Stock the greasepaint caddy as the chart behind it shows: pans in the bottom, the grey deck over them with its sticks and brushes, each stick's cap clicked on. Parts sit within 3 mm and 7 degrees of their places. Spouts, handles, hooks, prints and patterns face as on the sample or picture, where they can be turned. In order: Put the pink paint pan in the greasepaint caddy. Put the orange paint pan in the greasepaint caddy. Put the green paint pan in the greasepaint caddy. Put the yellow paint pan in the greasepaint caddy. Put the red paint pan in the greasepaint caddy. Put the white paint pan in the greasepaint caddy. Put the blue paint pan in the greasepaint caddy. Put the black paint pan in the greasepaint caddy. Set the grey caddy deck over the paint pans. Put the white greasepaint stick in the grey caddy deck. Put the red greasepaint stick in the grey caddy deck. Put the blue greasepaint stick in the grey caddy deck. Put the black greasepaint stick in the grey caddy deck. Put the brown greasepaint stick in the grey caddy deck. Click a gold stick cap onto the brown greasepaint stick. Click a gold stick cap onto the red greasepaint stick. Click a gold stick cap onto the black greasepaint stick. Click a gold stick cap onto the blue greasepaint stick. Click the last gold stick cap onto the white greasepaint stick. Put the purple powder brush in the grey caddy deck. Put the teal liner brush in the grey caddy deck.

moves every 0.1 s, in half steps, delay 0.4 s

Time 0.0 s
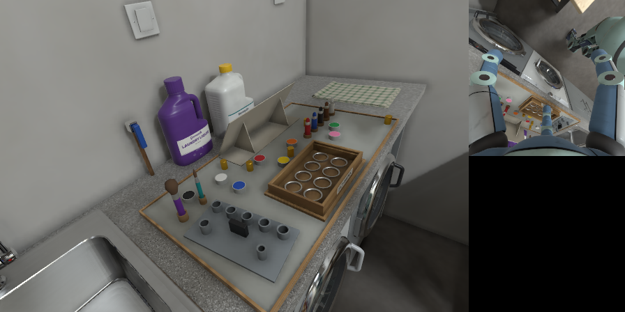C533 R656550372500600501451501413142t500418647i571541647m429541647e635467290

hold
B503499498
B512496494
B525492488
B537488483
B546484478
B553481474
B559479471
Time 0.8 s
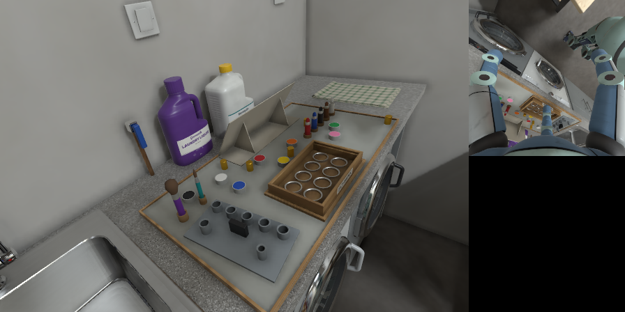C533 R654550376500600501449501414142t500418647i571541647m429541647e631467294

B560479470
B559479471
B557480472
B550482476
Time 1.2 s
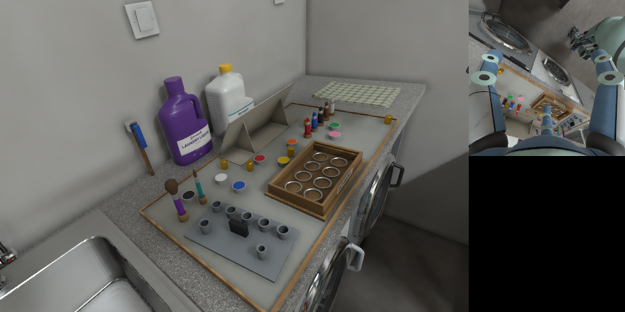C533 R647550391500600501443501418142t500418647i571541647m429541647e618467311

B542485479
B532489484
B520493490
B509497496
